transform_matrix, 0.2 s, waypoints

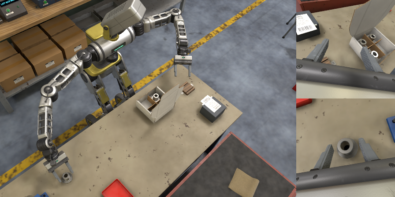R 483 -700 42, 66 -4 -75, -5 -100 0, 62. L 500 196 173, 64 -62 -46, -69 -72 0, 78. Base. Camera 1025 -786 1429, -35 45 -82, 70 70 8
right matrix: 0.752 -0.053 0.657 0.483 -0.039 -0.999 -0.036 -0.700 0.658 0.001 -0.753 0.042; gripper: 0.062
left matrix: 0.327 -0.695 0.640 0.500 -0.320 -0.719 -0.617 0.196 0.889 -0.004 -0.458 0.173; gripper: 0.078
base: 0.000 0.000 0.000

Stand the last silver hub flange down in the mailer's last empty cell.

right matrix: 0.752 -0.055 0.657 0.485 -0.040 -0.999 -0.037 -0.700 0.658 0.002 -0.753 0.040
left matrix: 0.327 -0.695 0.641 0.500 -0.320 -0.719 -0.617 0.196 0.889 -0.004 -0.458 0.173
